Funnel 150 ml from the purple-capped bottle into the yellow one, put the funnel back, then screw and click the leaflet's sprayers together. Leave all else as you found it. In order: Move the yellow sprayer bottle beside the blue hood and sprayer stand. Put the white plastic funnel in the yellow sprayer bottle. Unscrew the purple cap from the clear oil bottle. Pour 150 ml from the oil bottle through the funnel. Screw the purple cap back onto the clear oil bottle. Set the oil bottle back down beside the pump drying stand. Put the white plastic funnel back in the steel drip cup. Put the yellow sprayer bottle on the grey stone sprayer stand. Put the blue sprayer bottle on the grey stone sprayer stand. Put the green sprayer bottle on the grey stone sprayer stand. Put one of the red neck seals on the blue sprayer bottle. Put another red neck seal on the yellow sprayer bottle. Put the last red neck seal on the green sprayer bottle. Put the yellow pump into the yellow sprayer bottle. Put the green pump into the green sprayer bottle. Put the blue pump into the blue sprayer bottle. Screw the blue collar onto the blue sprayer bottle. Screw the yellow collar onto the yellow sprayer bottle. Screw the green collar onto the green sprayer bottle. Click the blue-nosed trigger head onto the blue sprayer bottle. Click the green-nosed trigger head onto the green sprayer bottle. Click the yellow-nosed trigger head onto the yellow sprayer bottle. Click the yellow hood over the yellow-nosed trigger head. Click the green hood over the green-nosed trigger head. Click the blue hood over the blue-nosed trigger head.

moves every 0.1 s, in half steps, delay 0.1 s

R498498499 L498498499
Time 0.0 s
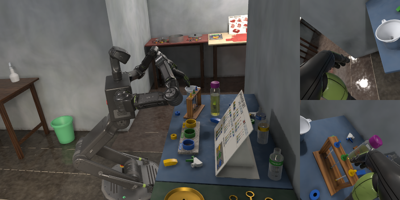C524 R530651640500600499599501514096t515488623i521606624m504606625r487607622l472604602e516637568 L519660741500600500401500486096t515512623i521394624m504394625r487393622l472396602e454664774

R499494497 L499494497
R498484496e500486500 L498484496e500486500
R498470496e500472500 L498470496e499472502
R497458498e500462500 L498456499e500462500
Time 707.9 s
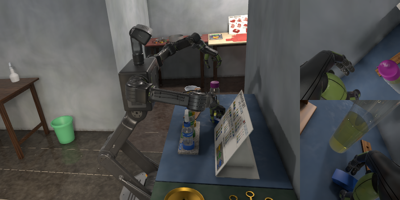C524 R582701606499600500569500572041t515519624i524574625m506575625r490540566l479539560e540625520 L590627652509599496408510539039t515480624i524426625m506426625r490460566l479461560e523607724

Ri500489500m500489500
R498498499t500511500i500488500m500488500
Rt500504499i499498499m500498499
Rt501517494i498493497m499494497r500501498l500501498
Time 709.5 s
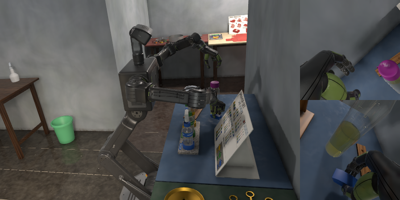C524 R582692605500600500569500572019t515531624i524564625m506565625r490541557l479541552e541619518 L590627652509599496408510539039t515480624i524426625m506426625r490460566l479461560e523607724

R496390499e495432494
R496414499r500502499l500500499e496450499
R497442498
R498468499
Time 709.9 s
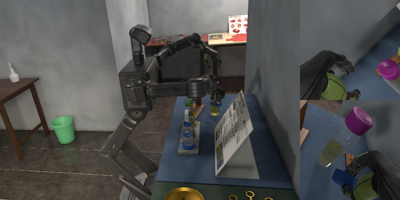C524 R582670606500600500569500572019t515531624i524564625m506565625r490542556l478542551e540605516 L589627652509599496408510539039t515480624i524426625m506426625r490460566l479461560e523607724

hold
hold
hold
B499495505
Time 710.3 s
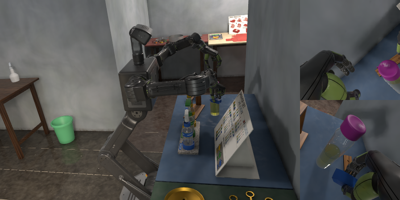C524 R582666606499600500569501572019t515531624i524564625m506565625r490543556l478542551e539603516 L590627652509599496408510539039t515480624i524426625m506426625r490460566l479461560e523607724

B497485515
B494471528
B492458540
R493494488 B490448549
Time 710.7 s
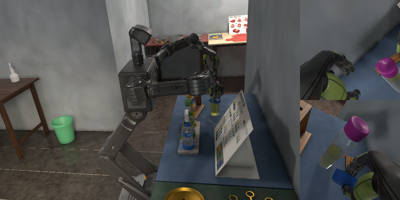C524 R580667606499600499566501575019t515531624i524564625m506565625r490543556l478542551e540603513 L586628653509599496407510534039t515480624i524426625m506426625r490460566l479461560e516607720

B489443554
B489439557
B490442556
B491447551
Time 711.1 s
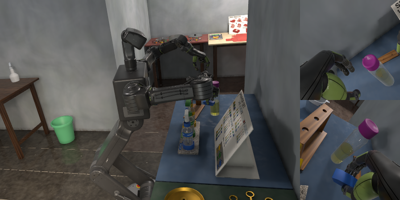C524 R569666598500600500553500585019t515531624i524564625m506565625r490543556l478542551e545603503 L567626646510599498402510520039t515480624i524426625m506426625r490460566l479461560e489607703

B492456543
B494466533
B496479520
hold
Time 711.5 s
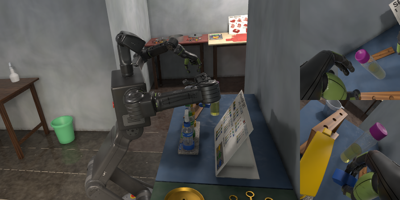C524 R562666593499600500542500591019t515531624i524564625m506565625r490543556l478542551e551603496 L554627640510599499401510506039t515480624i524426625m506426625r490460566l479461560e468607686

hold
hold
hold
hold
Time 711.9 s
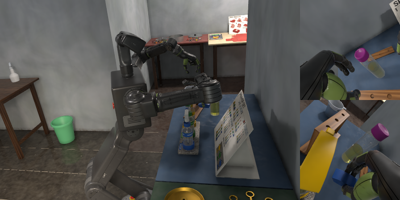C524 R562667594499600499540501591019t515531624i524564625m506565625r490543556l478542551e552603495 L553627641510599499401510505039t515480624i524426625m506426625r490460566l479461560e466607685

hold
hold
hold
hold
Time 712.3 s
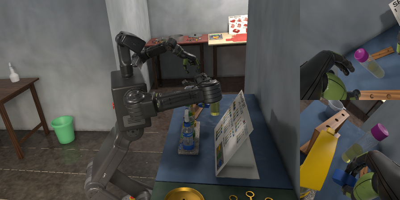C524 R562666593499600500541500591019t515531624i524564625m506565625r490543556l478542551e552603495 L553627640510599499401510505039t515480624i524426625m506426625r490460566l479461560e466607685

hold
R496484492500494500500
R491464484500484500500
R485436473500470500500
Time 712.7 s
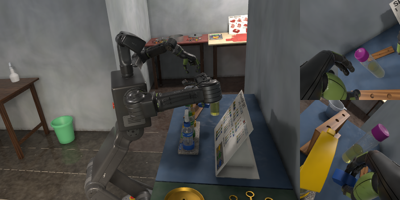C524 R561666593499600499539501592019t515531624i524564625m506565625r490543556l478542551e552603494 L553627640510599499401510505039t515480624i524426625m506426625r490460566l479461560e466607685

R476414464500458500500
R473392457500450500500
R471386454500444500500
R466400447500442500500
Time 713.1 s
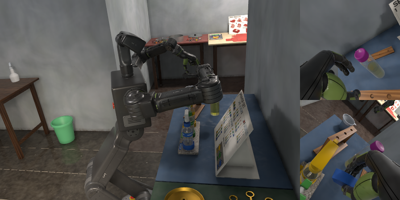C524 R558648586500600499512501599019t515531624i524564625m506565625r490543556l478542551e550599486 L553627640510599499401510505039t515480624i524426625m506426625r490460566l479461560e466607685

R460420438502440501500e493496468
R453450424499438502500
R448474413499438502500
R444492408499440502500
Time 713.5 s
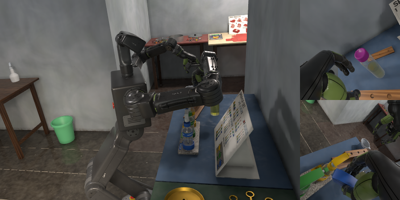C524 R550631574500600500468500595019t515531624i524564625m506565625r490543556l478542551e548598478 L553627640510599499401510505039t515480624i524426625m506426625r490460566l479461560e466607685

R444500408499440502500
R448508416497438501500e492520470
R453516427497438501500
R461524440499438502500
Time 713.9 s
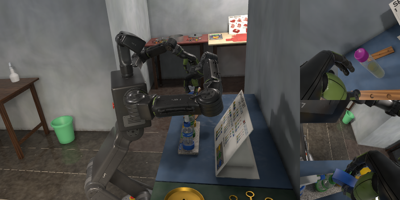C524 R539631555500600500430500572019t515531624i524564625m506565625r490543556l478542551e546604469 L553627640510599499401510505039t515480624i524426625m506426625r490460566l479461560e466607685

R469530447499440502500
R472532452497442501500
R475530459497448501500e504518505
R482522470497462501500
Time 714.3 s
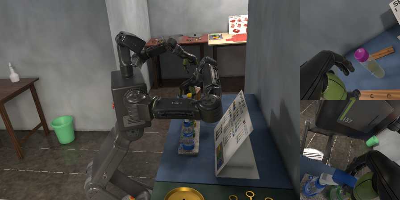C524 R532637543500600500406500534019t515531624i524564625m506565625r490543556l478542551e546610467 L553627640510599499401510505039t515480624i524426625m506426625r490460566l479461560e466607685

R486512481499478502500
R492506490500490500500t502529488
hold
hold
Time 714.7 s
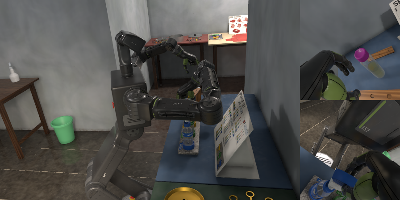C524 R529640539499600500401499515019t515530624i524564625m506565625r490543556l478542551e546611468 L553627640510599499401510505039t515480624i524426625m506426625r490460566l479461560e466607685

R497498498498500499500
R493500500492502487500
R487502501485504475500
R484502501484504470500
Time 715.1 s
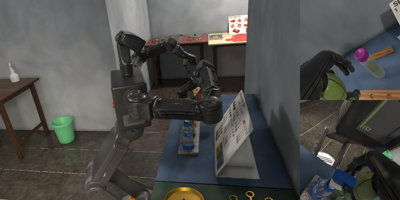C524 R529640539503600497401504516019t514530624i524564625m506565625r490543556l478542551e547610469 L553627640510599499401510505039t515480624i524426625m506426625r490460566l479461560e466607685

R483502503485502468500
R484502501484502470500
R486504500484504470500e502460528
R491506499491502482500
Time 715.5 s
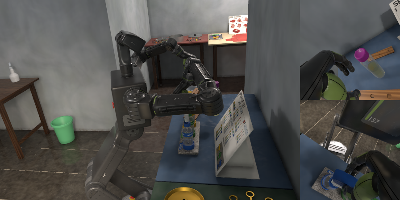C524 R527641539526595485405528516019t514530624i524564625m506565625r490543556l478542551e548603474 L553627640510599499401510505039t515480624i524426625m506426625r490460566l479461560e466607685

R496508499
R502506497500500500500
R506504495
R509500494502500508500
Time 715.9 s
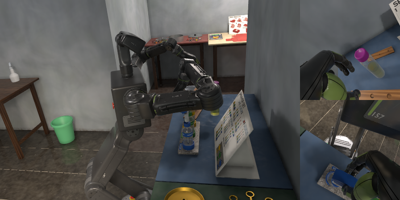C524 R527643539534592481408537515019t514530624i524564625m506565625r490543556l478542551e548601476 L553627640510599499401510505039t515480624i524426625m506426625r490460566l479461560e466607685

R511498495506500523500
R512498496507500532500
R513500495506500533500
R512502493506500531500
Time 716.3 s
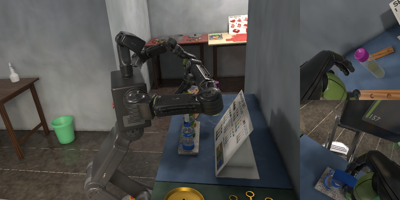C524 R529643539520597484404522516019t514530624i524564625m506565625r490543556l478542551e548605473 L553627640510599499401510505039t515480624i524426625m506426625r490460566l479461560e466607685

R511502495505500528500t504529488i497483494m499484493
R505502496508500520500
R499504494512500508500
R494506491513500499500
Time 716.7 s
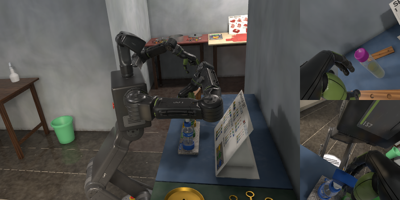C524 R530644539500599488401502517019t515530624i523564625m505564625r490543556l478542551e548612472 L553627640510599499401510505039t515480624i524426625m506426625r490460566l479461560e466607685

R491508492515500496500
R493508495512500496500e492506480
R497506501e497502493
R498506503
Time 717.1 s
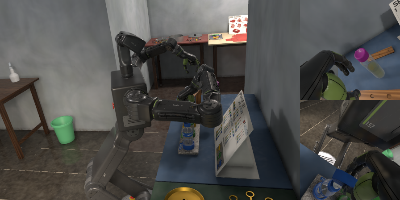C524 R529646538501600498401501517019t515530624i523564625m505564625r490543556l478542551e546614466 L553627640510599499401510505039t515480624i524426625m506426625r490460566l479461560e466607685

R499508502
R498508499
R498510496
R498512496
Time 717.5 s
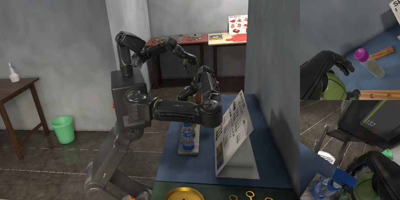C524 R529647539501600498401501517019t515530624i523564625m505564625r490543556l478542551e546615467 L553627640510599499401510505039t515480624i524426625m506426625r490460566l479461560e466607685

R499498497
hold
hold
hold
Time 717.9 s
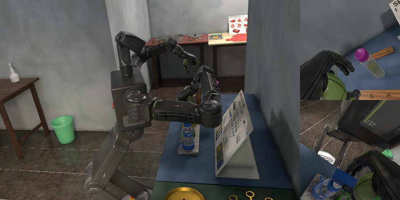C524 R529647539501600498401501517019t515530624i523564625m505564624r490543556l478542551e546615467 L553627640510599499401510505039t515480624i524426625m506426625r490460566l479461560e466607685

hold
hold
hold
Rt502526490i499486495m500487494
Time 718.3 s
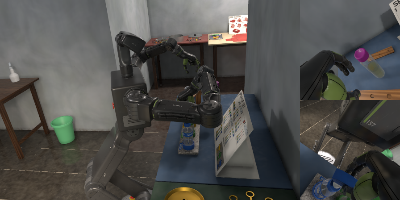C524 R529647539501600498401501517019t515530624i523564625m505564624r490543556l478542551e546615467 L553627640510599499401510505039t515480624i524426625m506426625r490460566l479461560e466607685

Rt501511497i500494498m500495498
Rt500499500i500501500m500501500
Rt500497500i499503500m500503500
Rt500496500i499505500m500505500
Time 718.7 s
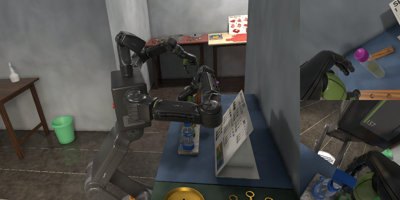C524 R529647539501600498401501517022t515528624i523565625m505565625r490543556l478542551e546615467 L553627640510599499401510505039t515480624i524426625m506426625r490460566l479461560e466607685

Rt500485500i500515500m500515500r500498503l500499503
Rt501475500i501525500m500525500r500499503
Rt500473500i501525500m501525500r500498506l501498506
Rt500483500m501516500r500499504l501499504
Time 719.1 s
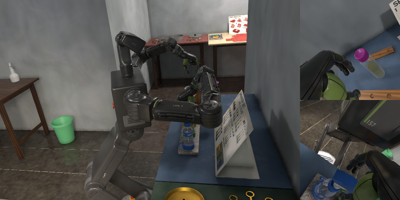C524 R529647539501600498401501517062t515509624i523586625m505586625r490542559l478541553e546615467 L553627640510599499401510505039t515480624i524426625m506426625r490460566l479461560e466607685

Ri500507500l500500503
Rr500500502l500500502
Rr500500502
Rr500500502
R499490497r500500502l501500501
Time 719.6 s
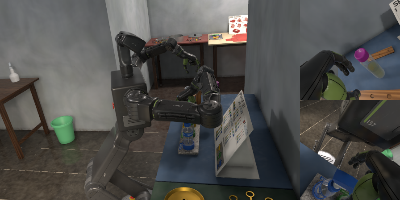C524 R529647539501600498401501517085t515497624i524597625m506596625r490541564l478540558e546615467 L553627640510599499401510505039t515480624i524426625m506426625r490460566l479461560e466607685

R498480496
R501468496502504501500
R506460492502512501500r500499501l500499501
R514462483503526499500
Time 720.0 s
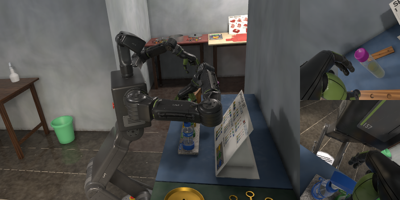C524 R530642538500600499402500519085t515497624i524597625m506596625r490541565l479540559e546613467 L553627640510599499401510505039t515480624i524426625m506426625r490460566l479461560e466607685

R523472474503540499500
R530482467503552499500e466490440
R535486463503558499500e457490432
R537488464504560501500
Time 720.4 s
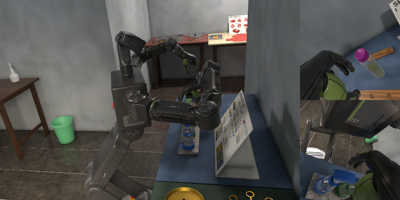C524 R536637533501600500413500550085t515497624i524597625m506596625r490540566l478539560e541611457 L553627640510599499401510505039t515480624i524426625m506426625r490460566l479461560e466607685

R537490464504560501500
R537490464503560499500
R537490464504560498500
R535490466506562499500
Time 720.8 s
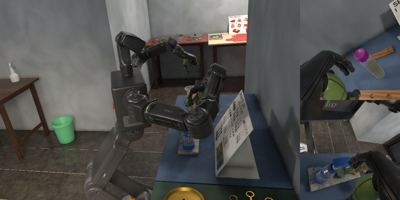C524 R544635526501600503444498583085t515497624i524597625m506596625r490540566l478539560e531610444 L553627640510599499401510505039t515480624i524426625m506426625r490460566l479461560e466608685

R535490466504562501500
R534490465503560499500e451494462
R537488464503560499500e452492464
R535488466504560501500e455496469
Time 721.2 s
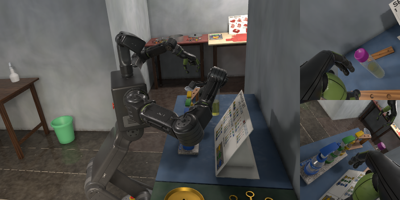C524 R553633519503600504487496599085t515497624i524597625m506596625r490540566l478539560e520610434 L553627640510599499401510505039t515480624i524426625m506426625r490460566l479461560e466607685

R535490466503560499500e463498477
R535490466504560498500e465498481
R535490466504560498500e468498483
R534488468503560499500
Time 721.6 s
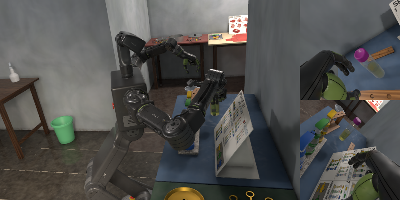C524 R561631512505600506532493595085t515497624i524597625m506596625r490540566l478539560e512609429 L553627640510599499401510505039t515480624i524426625m506426625r490460566l479461560e466607685

R534488468504560501500
R534490468504560501500
R534490468503560499500
R534488468503558499500
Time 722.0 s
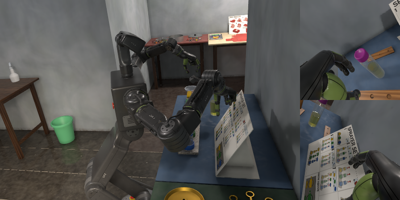C524 R569629505507600505570491571085t515497624i524597625m506596625r490540566l478539560e507609427 L553627640510599499401510505039t515480624i524426625m506426625r490460566l479461560e466607685

R532490471503556499500
R525492478503544499500
R515494486501528498500
R506496492500514500500
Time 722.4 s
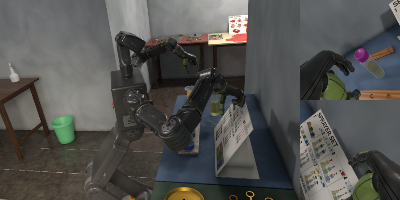C524 R576628499509600505591490541085t515497624i524597625m506596625r490540566l478539560e508608427 L553627640510599499401510505039t515480624i524426625m506426625r490460566l479461560e466607685

hold
hold
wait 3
R496498502
hold
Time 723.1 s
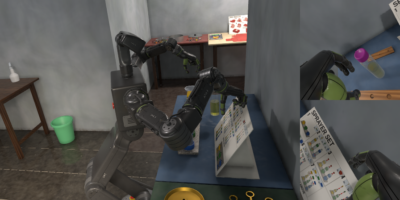C524 R577628499509600504592490538085t515497624i524597625m506596625r490540566l478539560e509608427 L553627640510599499401510505039t515480624i524426625m506426625r490460566l479461560e466607685

hold
hold
hold
hold
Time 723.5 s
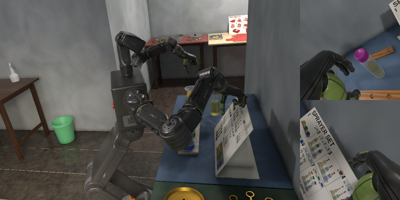C524 R577628499509600504592490538085t515497624i524597625m506596625r490540566l478539560e509608428 L553627640510599499401510505039t515480624i524426625m506426625r490460566l479461560e466607685

hold
hold
hold
hold
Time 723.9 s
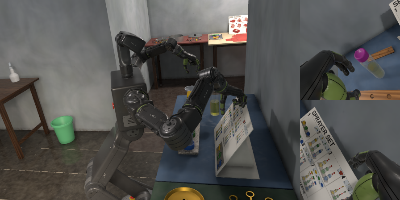C524 R577628499509600504592490538085t515497624i524597625m506596625r490540566l478539560e509608428 L553627640510599499401510505039t515480624i524426625m506426625r490460566l479461560e466607685

done
